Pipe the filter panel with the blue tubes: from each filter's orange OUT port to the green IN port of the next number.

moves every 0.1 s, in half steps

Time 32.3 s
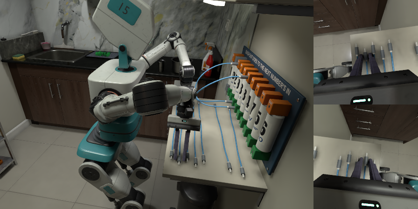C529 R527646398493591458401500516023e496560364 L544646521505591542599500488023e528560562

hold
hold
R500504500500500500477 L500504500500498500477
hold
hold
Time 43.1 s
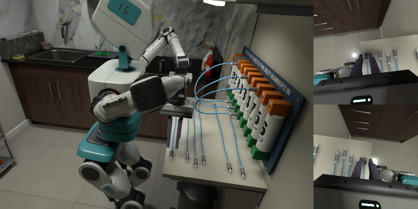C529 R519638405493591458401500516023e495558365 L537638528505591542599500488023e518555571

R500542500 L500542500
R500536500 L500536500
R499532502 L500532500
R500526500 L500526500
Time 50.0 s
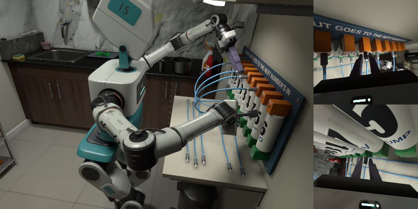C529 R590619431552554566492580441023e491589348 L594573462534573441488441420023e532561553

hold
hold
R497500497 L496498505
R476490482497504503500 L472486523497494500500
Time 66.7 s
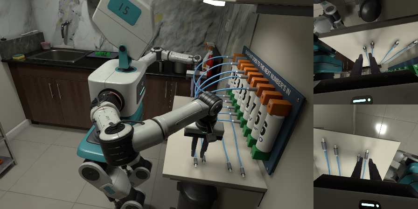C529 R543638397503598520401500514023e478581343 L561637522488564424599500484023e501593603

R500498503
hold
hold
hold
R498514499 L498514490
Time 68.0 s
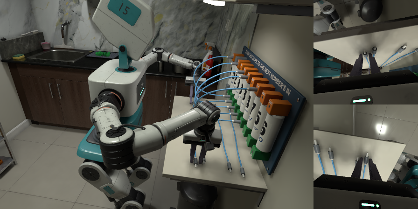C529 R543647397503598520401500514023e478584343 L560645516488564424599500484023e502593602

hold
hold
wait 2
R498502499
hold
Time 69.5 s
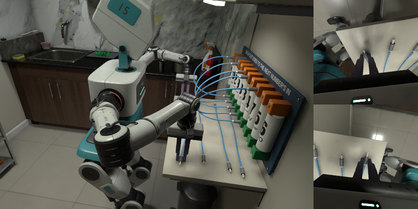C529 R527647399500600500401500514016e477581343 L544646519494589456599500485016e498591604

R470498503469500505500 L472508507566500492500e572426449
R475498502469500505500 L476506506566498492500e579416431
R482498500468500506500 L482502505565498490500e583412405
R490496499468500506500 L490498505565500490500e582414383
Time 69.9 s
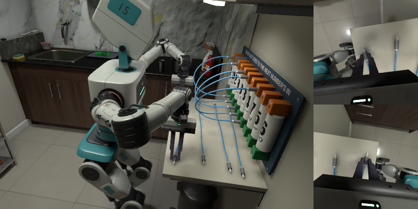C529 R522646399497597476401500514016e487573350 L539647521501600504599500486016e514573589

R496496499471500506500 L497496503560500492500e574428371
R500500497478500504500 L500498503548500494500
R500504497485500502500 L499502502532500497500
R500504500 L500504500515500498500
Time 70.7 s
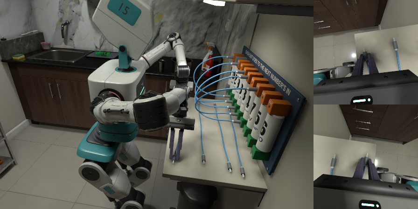C529 R521646399494590458401500515016e497568360 L539646521506590542599500486016e528561564

hold
hold
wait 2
R500504500502500501492 L500504500499500502492
R500504500502500501492 L500504500499500502492
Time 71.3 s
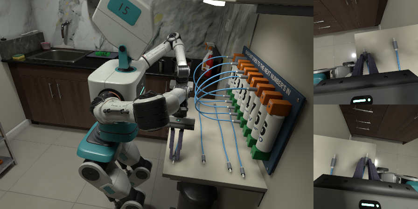C529 R521646399494590458401500515016e497568360 L539646521506590542599500486016e528561564

R500504500501500498492 L500504500500500500492
hold
hold
R502504501502500501493 L502504501497502500493
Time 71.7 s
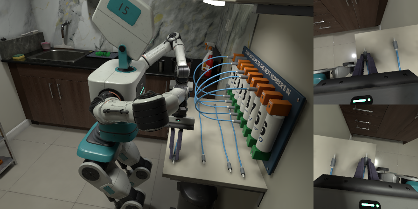C529 R521646399494591458401501515013e497568360 L539646521506590543599500486013e528561563

R503488503500498500493 L498484499496504499493
R505462504500494497493 L495444496497508495494
R512448508499486492500 L491406489496520486500e456454517
R523458513501478487500 L487384481494536479500e442446524
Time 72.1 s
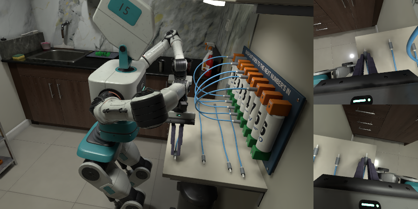C529 R523640400499591458400503509013e495565360 L538635520515591540597494478012e522556566

R538476515499472483500 L494382473491548474500e438456534
R546492514500468482500 L501388466485552471500e440474544
R549498514502464480500 L509392457484556473500e446490549
R550498512503462481500 L516394448483558474500e459506547
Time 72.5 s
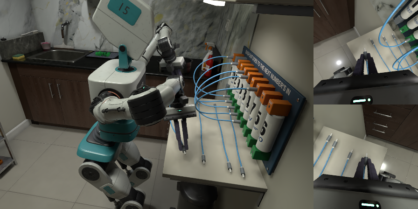C529 R531637402518590459402514489013e494564359 L538613514542588523582474449013e509550575

R549492511505460483500 L527394436482558479500e477514538
R549484508506460484500 L535396424480556483500e494514522
R547478507506462487500 L540402412482550487500e508508499
R543476506505464488500 L542412404482546490500e519500482
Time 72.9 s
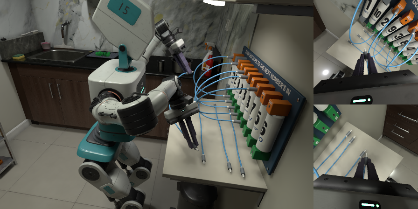C529 R542633405541587473413528459013e488568353 L545587497558580485546453424013e507552579

R540474506508464488500 L541422395484540491500
R539474510509464487500 L535432387481536491500
R538480512509464487500 L528442378480530493500
R538484515512464486500 L523452374478524494500e532486440
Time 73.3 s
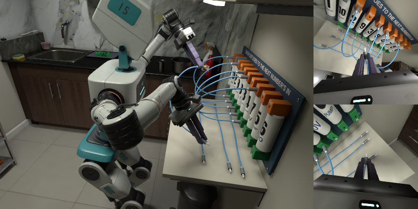C529 R550629406553584489428537441013e480574346 L552573476555575462524443421013e514550569

R535486515515466486500 L517464371478520494500e530488436
R532488515518468486500 L513472367477518493500e531494434
R532490518518468486500 L511482366476516494500e531500431
R532490518519468487500 L511490366476516497500e532506430
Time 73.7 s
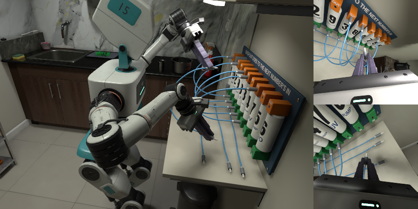C529 R559625410561577516452552430013e472582341 L556565444550564442509429430013e521548554

R529490518522468487500 L514500366474516499500e532514430
R528490517523470489500 L516508367473516500500e534522428
R528488514523472489500 L519516370473516500500
R528486514525472490500 L524522372473516500500
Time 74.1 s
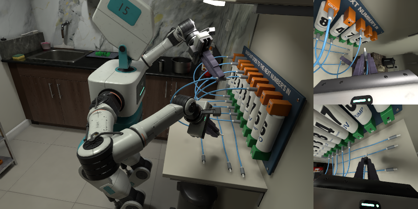C529 R565623414561567542473568431013e466589338 L560566415542551425501417444013e528552538

R532488512526472491500 L530528375473516500500
R537488509526474491500 L539530380473516500500
R546488506522480493500 L550528398477514501500
R555490501515486495500 L558522425485510502500
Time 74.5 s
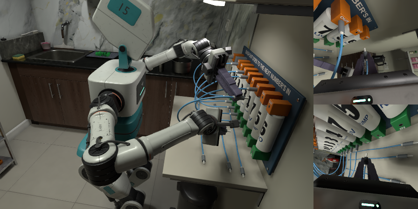C529 R573620416555554564489581442013e470593339 L568572389532537413495409459013e536565520

R545494500508492497500e536496510 L547514456492506501500
Re514494505 L523508483
R503498500
R498500499500500500500 L499500502
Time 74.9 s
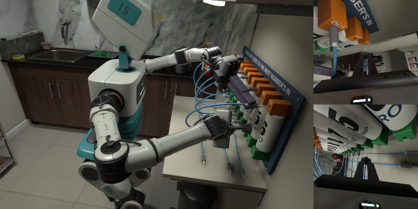C529 R579620416553550568492583445013e475592340 L574573384530534411494407463013e537571514

R500500500
hold
hold
hold
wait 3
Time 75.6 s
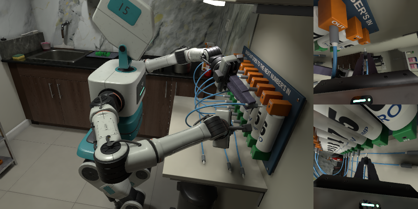C529 R579620416553550569492583445013e475592340 L574573384530534411495407463013e537571514

hold
R514498499 L513498498
R528496498 L524496494497498500500
R528498498 L524498494
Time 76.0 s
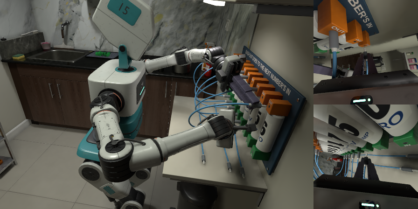C529 R583619416552550569492583445013e477592341 L577573383530533411495407464013e537572513

R524500497 L521498497
R521500497 L521498497
R518500497 L520502496
R514500499 L515500498
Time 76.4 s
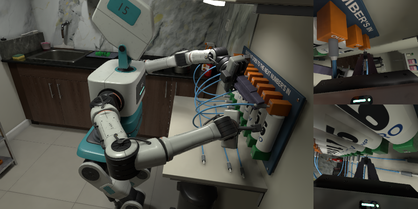C529 R586619415552551569492583445013e481592342 L580573383530533411495407463013e537574510

R510500498498502499500
hold
hold
R520500496 L523500499500496497500
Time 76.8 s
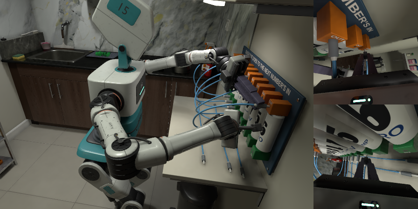C529 R586619415552551568492583444013e481592342 L581573383530534411495407463013e537574510

R529498494501504496500 L534500498500494497500
R536498492501506496500 L541498499498494496500
R540498490500508494500 L549498498498492496500
R549498487 L559498496
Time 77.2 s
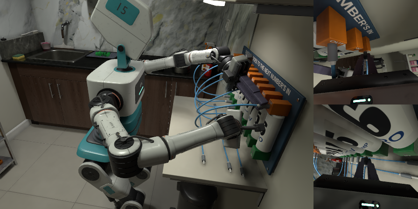C529 R588619415552552568491582444013e484592344 L583573382531535412495408461013e536574507

R554496487501510493500 L564498497494490495500
R554496487501512490500 L561498498
R546498487 L558498498
R529498491502508491500 L541498499495492496500
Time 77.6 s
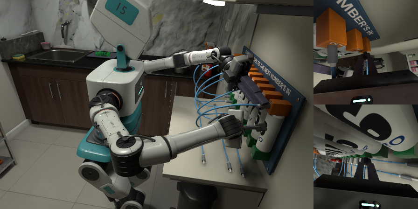C529 R589619415552552568492582444013e485592344 L583573382531535412495408462013e536575506

R512498495502506494500 L521500500495496496500
R501498498503504497500 L507500501496498499500
R493500499501502498500 L497500503497500500500
R492500501500500500500 L495500503
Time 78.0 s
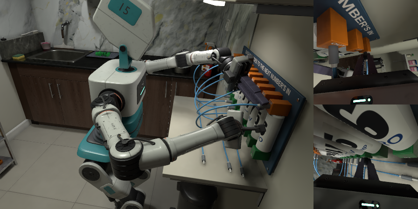C529 R589619415553550568492583445013e483593343 L583573382530533411495407464012e537574509

hold
hold
R492500501500498500510 L493500502500500500510
L493500502
L493500502
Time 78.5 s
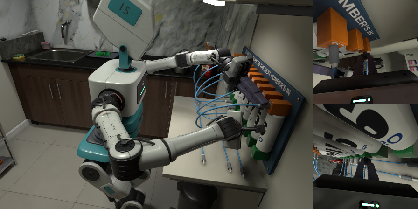C529 R589619415553550568493583445013e483593343 L583573382531533411495407464012e537574509

hold
L493500502
hold
R498500496e497488500 L499498504
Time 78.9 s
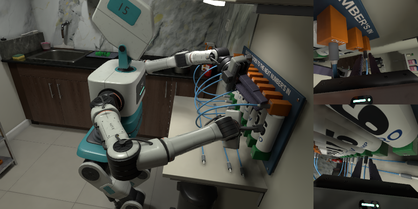C529 R588619415553550568492583445023e482593343 L582573382531533411495407464022e537574510

R481500473499506502500e474490490 L479488530504498501500
R463502449497512503500 L454476561508494499500
R454520428495522506500 L433472582513490501500
R459538416493530508500 L421476590520486504500e470420580
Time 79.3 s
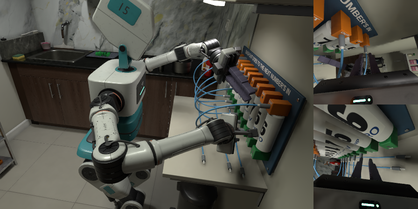C529 R581621405558553562485582444023e471592339 L574569394534538414497409459022e536565522

R465554416492532512500 L417482595526484507500e458418567
R467558423492532515500 L413490596528484511500
R472554435493532520500 L413504599531484516500
R474544451496530523500 L416518602534486522500
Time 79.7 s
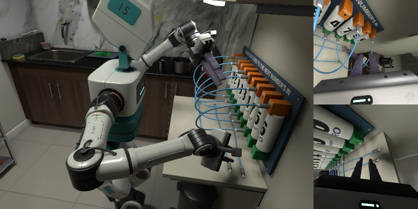C529 R574632388565562544463576446023e459595336 L555567415541556428509419442022e527550535

R477524475502522528500 L422538604533488529500
R480506496506514532500 L430556607532490533500
R484488512509506532500 L444570606526492537500
R483476525512502532500 L451578604522490538500e504520559
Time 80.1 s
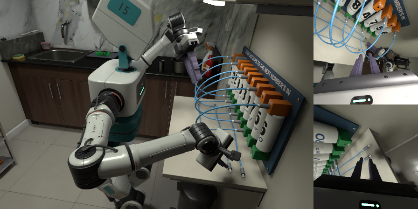C529 R570635386554574539441567454023e462593337 L540577437531578445531437429022e524548546

R482470532515500532500 L461582605518488537500e503528569
R481468534516500530500 L467580604512486535500e504536578
R479472530515500529500 L473578607508480531500
R480478523512502526500 L480574608504476525500
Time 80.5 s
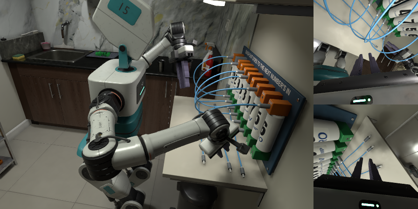C529 R565628392537580547427556462023e470588339 L533595460516588455553454429022e524556563

R481490515510504525500 L484570609501472523500
R481498510511506523500 L489566610501470520500
R479504503511508523500 L496562614500468516500e446560601
R477508496509512524500 L503558615498466514500e430566601
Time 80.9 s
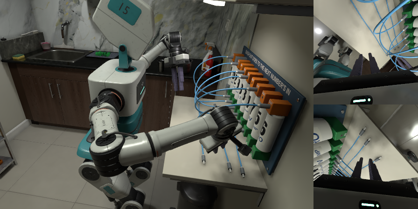C529 R561627394524581553416545470023e473587340 L531609484514589457574462444022e516569586

R476514494509514526500 L513556613497466516500e425576591
R474516493512516526500 L526554610495466517500e423584579
R475518492513518528500e494500498 L544552605493468520500e425580562
R475514492517520529500 L560548595490472523500e439566542
